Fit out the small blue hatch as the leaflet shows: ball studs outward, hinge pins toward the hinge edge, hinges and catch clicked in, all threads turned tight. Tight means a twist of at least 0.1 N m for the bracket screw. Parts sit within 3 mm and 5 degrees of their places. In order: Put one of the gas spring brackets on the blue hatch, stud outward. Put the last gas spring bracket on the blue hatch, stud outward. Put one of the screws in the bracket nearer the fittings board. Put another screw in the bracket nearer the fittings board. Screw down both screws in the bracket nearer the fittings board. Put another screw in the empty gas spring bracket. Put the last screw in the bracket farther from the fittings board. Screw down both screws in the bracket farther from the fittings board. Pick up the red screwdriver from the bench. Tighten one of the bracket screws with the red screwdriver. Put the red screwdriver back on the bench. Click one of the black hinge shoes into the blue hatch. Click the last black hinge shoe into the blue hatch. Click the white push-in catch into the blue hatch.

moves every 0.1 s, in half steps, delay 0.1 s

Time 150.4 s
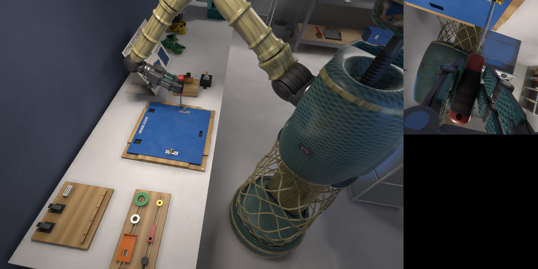C550 R481669468591538484517502599032e505554476

R537494488500450500500e496468415
R535498487500454500500
R529500493500466500500
R518508498500482500500
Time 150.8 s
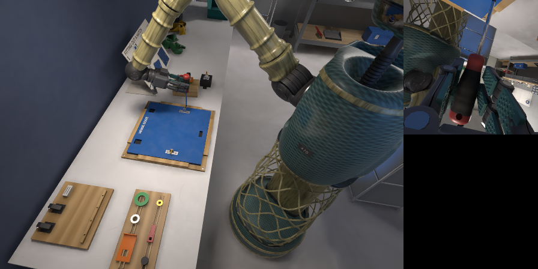C550 R488667465592537513485502599032e506548463

R506518499
R500522498
R500518498500500500500
hold
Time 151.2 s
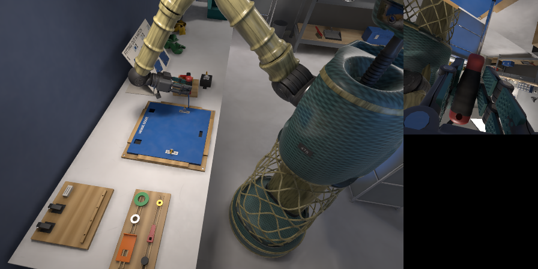C550 R490671465591536521477502597032e504549460

hold
hold
hold
R500500500
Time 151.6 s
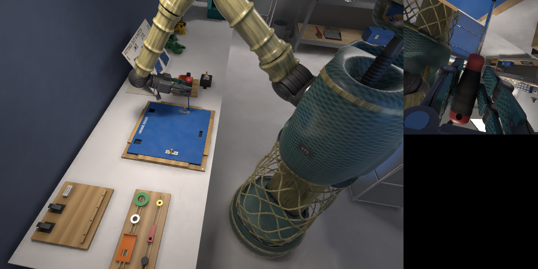C550 R490671465591537521477502597032e504549460

hold
R500500500
hold
R500500500
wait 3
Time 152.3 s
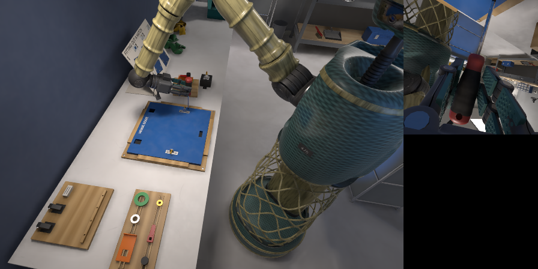C550 R490671465591537521477502597032e504550460

R500502496
R498506496500502500500
R498510496
R498512498
R500512500
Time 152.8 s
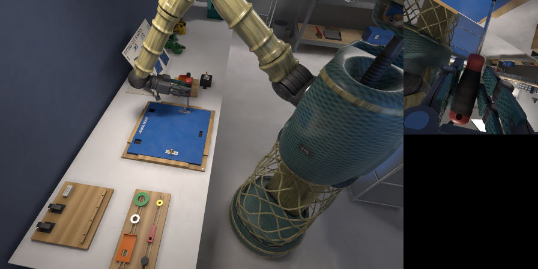C550 R489673465591536520478502597032e502551460

R502510500
R502508498
R500508498500502500500
R500506500500508500500
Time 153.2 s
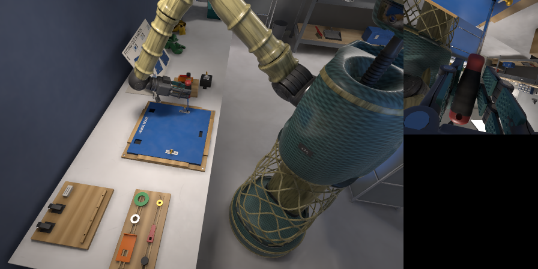C550 R489675465591537520478502597032e501552460

R502506502500518502500e501508526
R502506504500534502500
R501506506498548502500
R501506506500558502500
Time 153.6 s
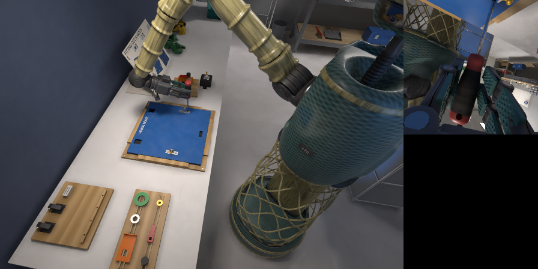C550 R489675465593536507492502600032e501554465

R504506504502562500500
R504506504502562500500e526500559
R504506504502556500500
R504506502502542502500
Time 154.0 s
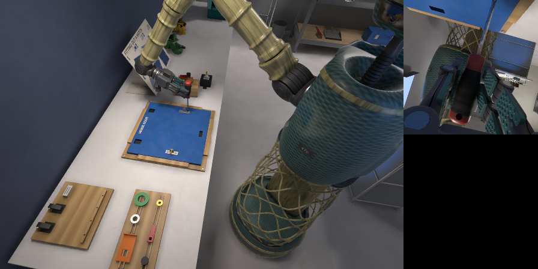C550 R489675467587536467535502594032e506555477

R502506500502528500500
R500506498502514500500
hold
R502506500
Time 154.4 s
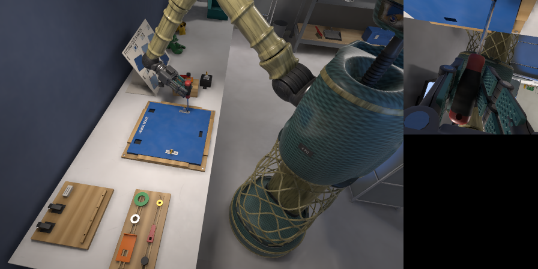C550 R489675467578536450553502585032e508554482

hold
R502504498
R500502498502494502500
R500494496502486500500
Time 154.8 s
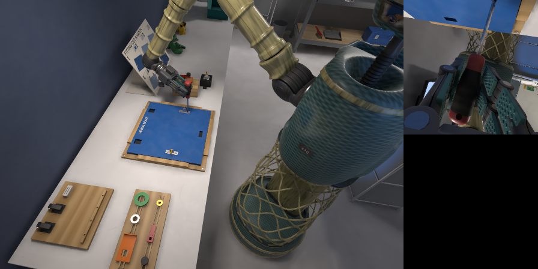C550 R489675467578536449554503584032e509554482

R500474498502488500500
R500450496502494502500e512464459
R497442488503488508500e509452427
R489450473507478515500e514450421
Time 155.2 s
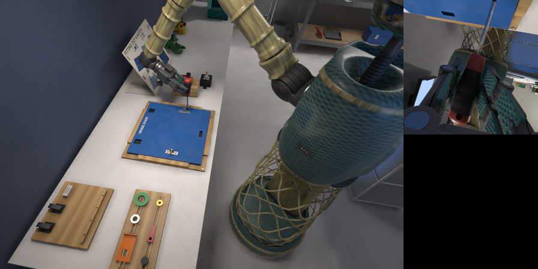C550 R489671467581537455547502588032e510550477

R478470458512464525500
R472490453513454535500
R470502459510446543500
R465512470505444547500
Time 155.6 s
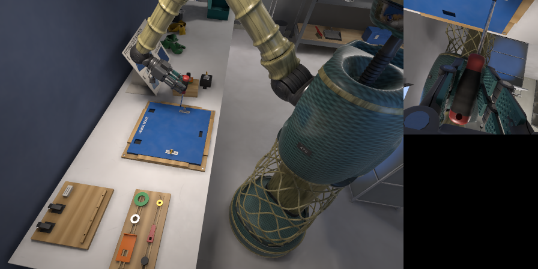C550 R484664460581554479523502597032e514539459

R459518486500444546500
R454524500494442546500
R447526507490444545500
R443528512486444545500e533482537
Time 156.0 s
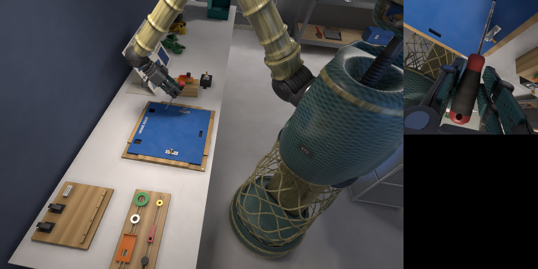C550 R474669456556582513474502596032e522530452

R432532519482442544500e524496565
R419538526476442542500e514506562
R403544529470444537500e499520570
R395546528469444533500e485536575
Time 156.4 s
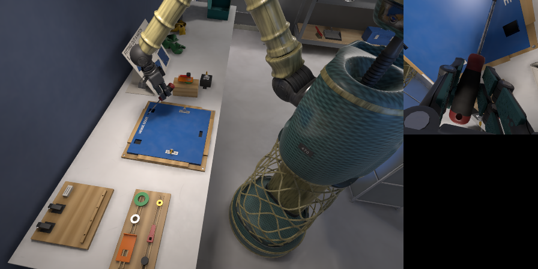C550 R460675460525595517439502579032e525530461

R383546525465444531500e469550573
R375548520461444528500e456568576
R368550515462448522500e446590583
R366552509462450518500e436612582
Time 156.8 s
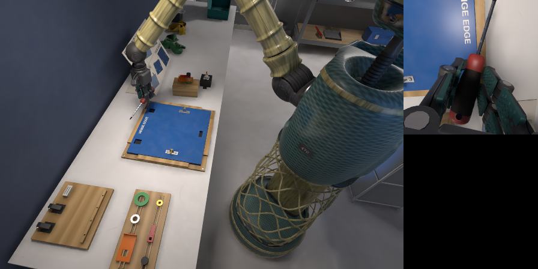C550 R435685464500600496411502546032e518541477

R391548503467460513500e444612575
R422546498475472508500e457602566
R462546494485486505500e470576543
R491546487494496503500
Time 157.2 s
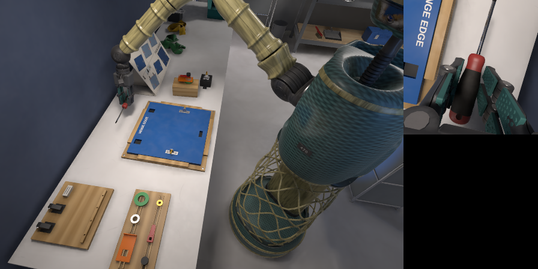C550 R411696465497596472401502516032e506564492

R504546476
R507544473
R508532475
R510520479
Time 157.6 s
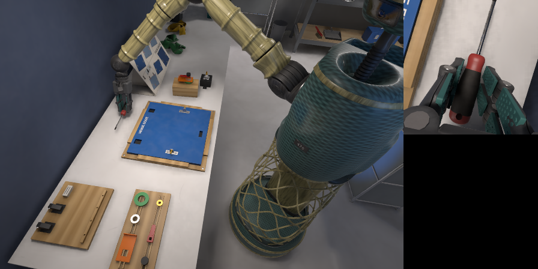C550 R408708464496595469401501514032e502570492

R508512483
R505506486
R505504490
hold
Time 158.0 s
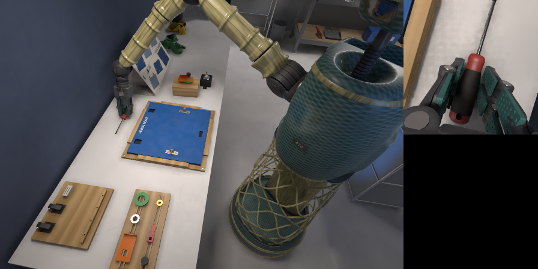C550 R409712461496595470401501515032e501570490

hold
hold
hold
hold
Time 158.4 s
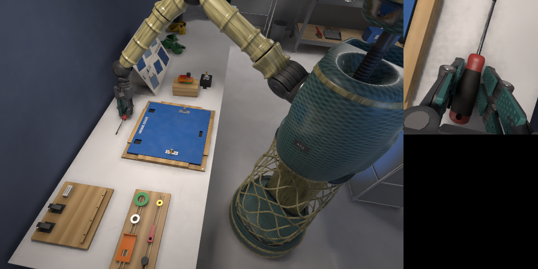C550 R409712461496595470401500514032e501571490

R498504502
R496508504
hold
hold
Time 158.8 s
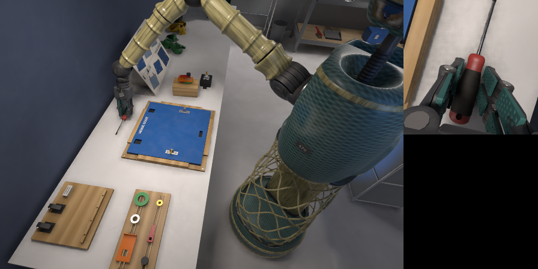C550 R409712460496595470401500514032e500573491

hold
hold
R498504504500500500514
hold
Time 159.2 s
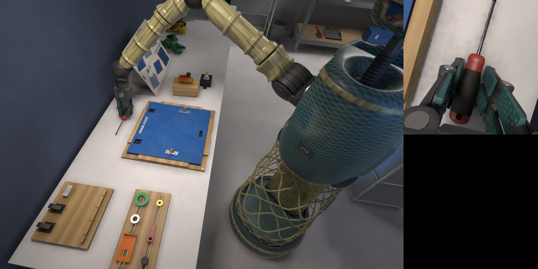C550 R409712460496595470401500514032e499576492

hold
hold
hold
hold
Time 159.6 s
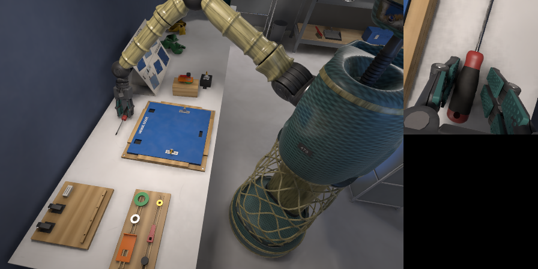C550 R408713461496595470401500514046e499576493

R504490498
R504482502
R503466506
R505450511
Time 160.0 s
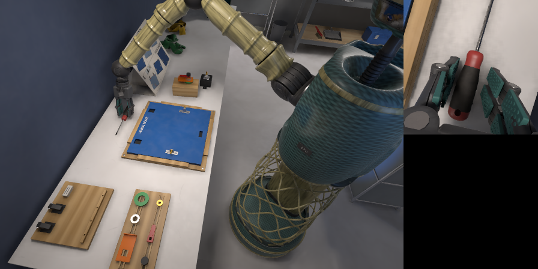C550 R408711462496595470401500514046e500575493

R505430509
R505420507
R504430500
R504450498
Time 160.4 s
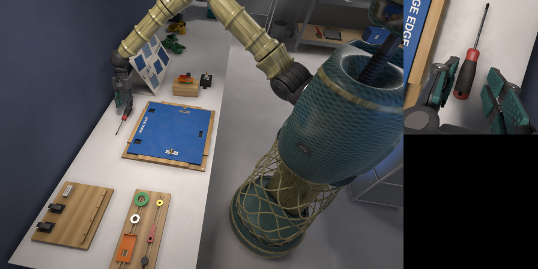C550 R409698464496595469401500514046e505566493

R504476496
hold
hold
R500502500
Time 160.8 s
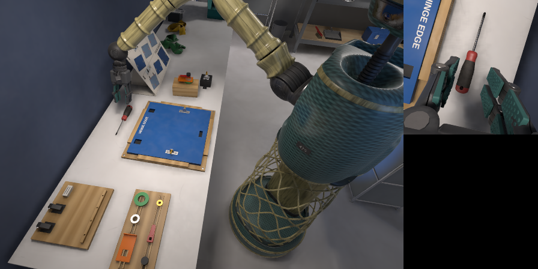C550 R409691464496595470401500514046e508562493

hold
hold
R500502502
R500500502
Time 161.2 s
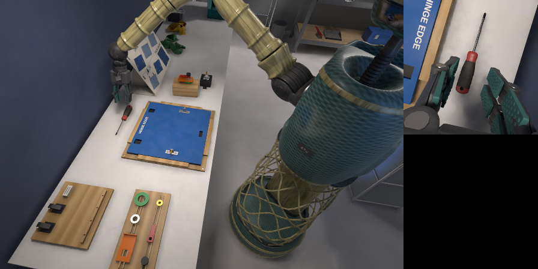C550 R409691464496595470401500514046e507563493

hold
hold
hold
R502498498
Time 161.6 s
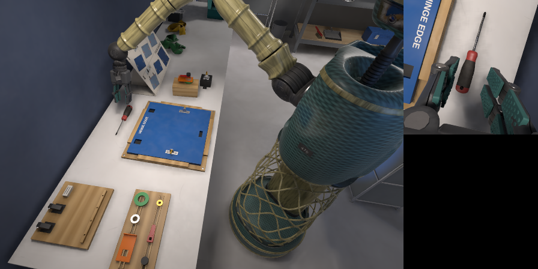C550 R409692465496595470401501514046e507564494

B500500504
B500500516
B500500533
R501496488502498500500 B500500548
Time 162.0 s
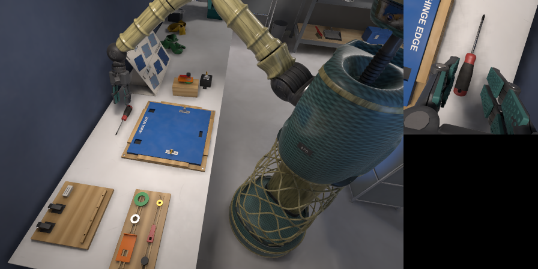C550 R407692457497595469401500511046e503563486

B500500559
R507494487 B500500565
R511492487 B500500565
B500500559
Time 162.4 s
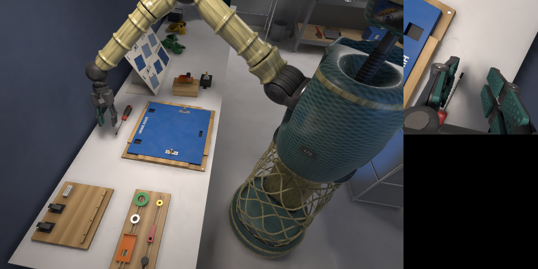C550 R399692419502595469400501495046e493561464

B500500550
B500500537
R510494497 B500500519
R506498503
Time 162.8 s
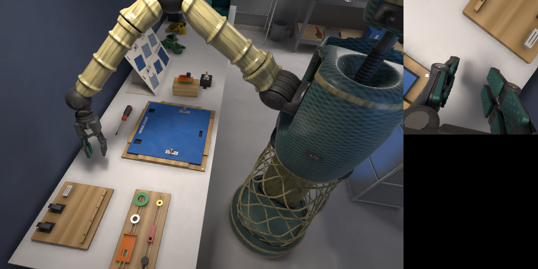C550 R401691378507595471402500479046e487558437

R499502508
hold
hold
hold
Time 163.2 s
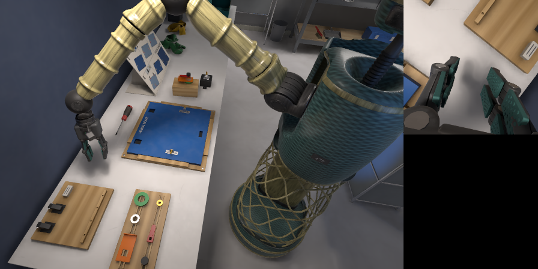C550 R403690378506595471402500479046e485560438

hold
hold
hold
R502496496
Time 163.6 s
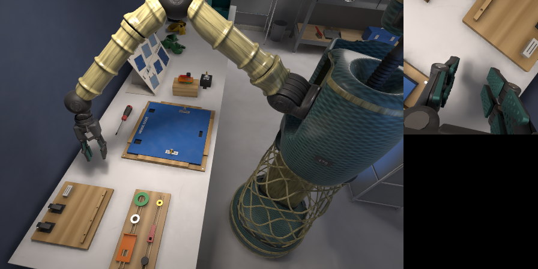C550 R401692379507595470402501479046e483564440

R506494497
R507492489502504500500
R506490478502512500509
R496494455506530503500
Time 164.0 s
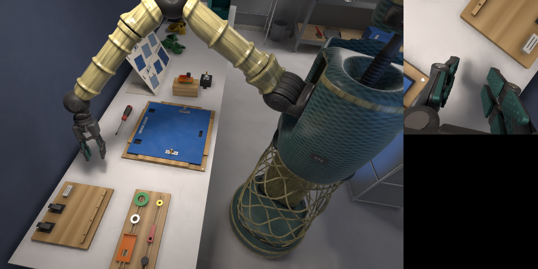C550 R399693379507595470402501480046e484562438

R485498430510550503500
R475500407512568499500
R466502394512580497500
R463504390514584497500
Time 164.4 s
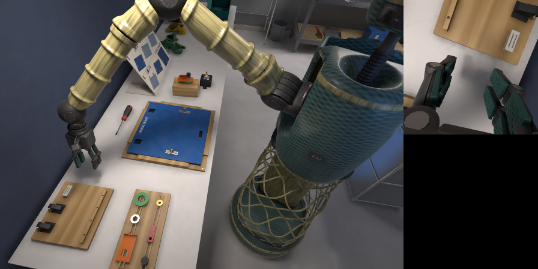C550 R393693364496597477403502523055e486556406

R463506390513586495500
R460508392511586493500
R454512395509586491500
R450516399507586489500
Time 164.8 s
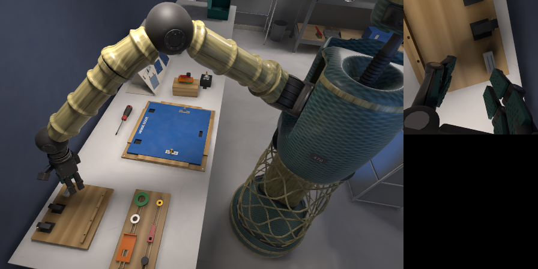C550 R387693343490599490431500572055e489562375

R445522406503586486500
R442526418501580488500
R449524429499570488500
R472510439499552492500
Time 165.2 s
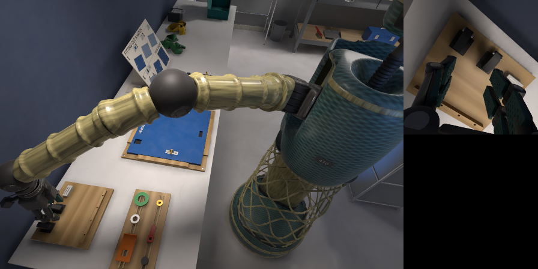C550 R375697319497600500493500600055e484597350

R492508461500532498500
R504504480500514500500
R507498493498504502500
hold
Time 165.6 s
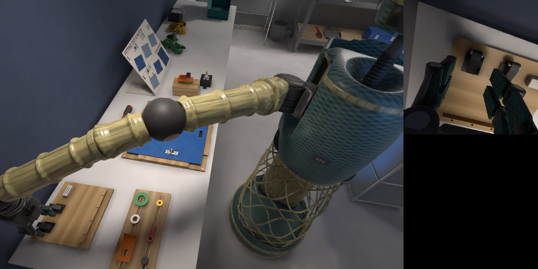C550 R373699311500600501514499599055e483605348

hold
hold
hold
R498502502
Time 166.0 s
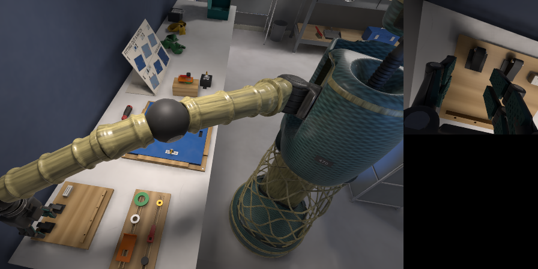C550 R372699311500600500514500599055e482606349

R502496498
R502496500
hold
hold
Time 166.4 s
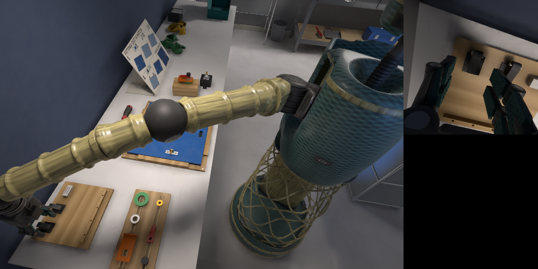C550 R372699311499600500514500599055e482607349

hold
hold
R504522502500500500475
R501546506
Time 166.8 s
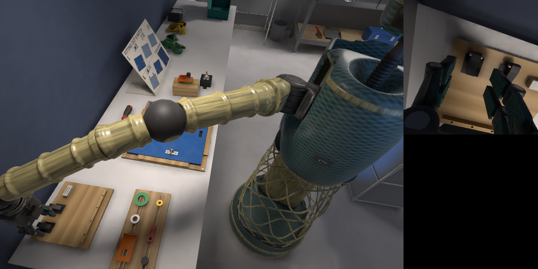C550 R372700312500600500514500599055e481607349

R497550506
R498534502
R502514498
hold
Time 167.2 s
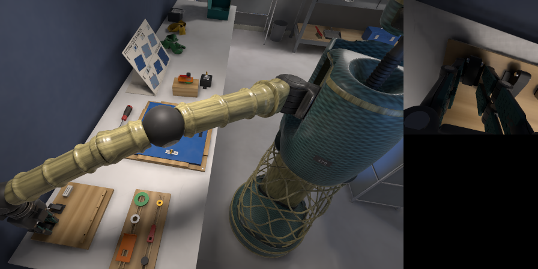C550 R371709313500600500514500599030e480613350

R502498498500502500470
R500500500
hold
hold
